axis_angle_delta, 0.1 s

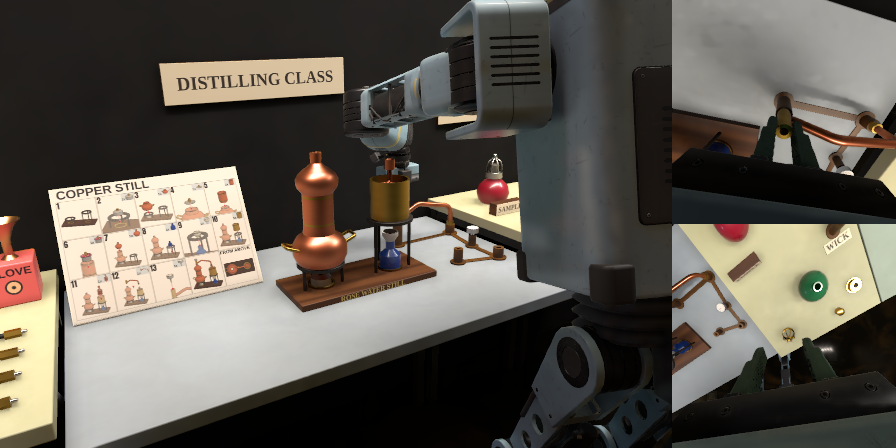R 483 -203 1127, 0 0 -100, 0 -100 0, 50. L 599 236 853, 0 0 -100, 34 -94 0, 20. Base. Camera -722 577 1257, 94 -12 -31, -14 -99 -4

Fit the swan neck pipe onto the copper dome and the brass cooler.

right position: 0.0 0.0 0.0
left position: 0.0 0.0 0.6; gripper: 0.0
base: 0.0 0.0 0.0
